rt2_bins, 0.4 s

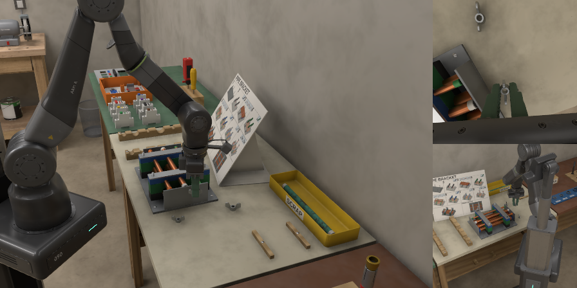R 400 244 92, 0 0 -100, 45 -89 0, 13. Base. Camera 851 -603 724, -37 81 -45, 91 42 2

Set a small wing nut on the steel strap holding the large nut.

0 83 148 164 128 127 154 255 128 128 128
